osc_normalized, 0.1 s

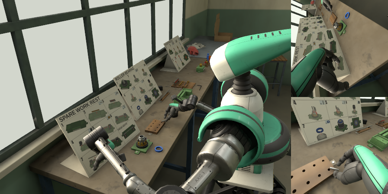R 453 -313 38, 46 25 -85, 58 -81 8, 6, tips 15 32 124, 16 61 125, 7 43 74, -10 41 65, -21 39 59. L 496 283 147, 42 6 -91, -2 100 6, 39, tips 15 -10 125, 15 -83 126, 6 -44 74, -10 -40 66, -22 -39 59. Base. Camera -14 896 782, 40 -81 -42, -90 -43 -3

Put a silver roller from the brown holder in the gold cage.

[-0.005, -0.003, 0.003, 0.076, -0.073, 0.000, 0.87, 0.000, 0.000, 0.000, 0.000, 0.000, 0.000, 0.000, 0.000, 0.000, 0.000, 0.000, 0.000, 0.000, 0.000, 0.000, 0.000, 0.000, 0.000, 0.000, 0.000, 0.000, 0.20, 0.000, 0.000, 0.000, 0.000, 0.000, 0.000, 0.000, 0.000, 0.000, 0.000, 0.000, 0.000, 0.000, 0.000, 0.000, 0.000, 0.000, 0.000]
